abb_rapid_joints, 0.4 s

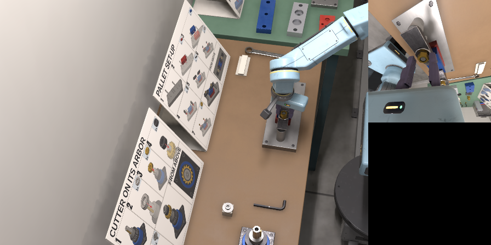R joints -20 18 9 101 -23 72 113, 473 213 113, 1 0 -100, 98 -21 1, 29. Torso joints 444. Base. Camera 419 1350 1617, 19 -56 -81, -97 -22 -7
MoveAbsJ [-20.5,18.3,8.8,101.0,-23.4,71.5,112.7], vmax, fine, tool0;
g_MoveTo 29.2;
Set_torso [444.4];
Set_base [0.0,0.0,0.0];

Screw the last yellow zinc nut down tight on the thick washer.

MoveAbsJ [-14.8,19.3,17.9,100.3,-27.0,72.3,66.3], vmax, fine, tool0;
Set_base [0.0,0.2,0.0];
